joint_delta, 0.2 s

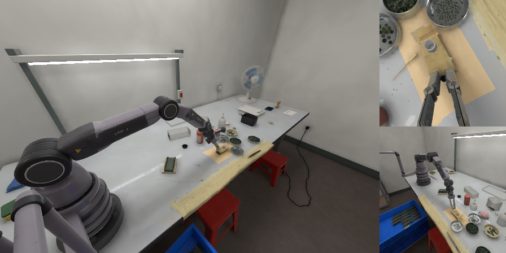R joints 11 76 57 -29 19 42, 659 -166 58, 45 -25 -86, -49 -87 0, 9. Camera 49 -442 591, 66 55 -51, 64 -77 0

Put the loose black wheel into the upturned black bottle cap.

R451474556440538650497
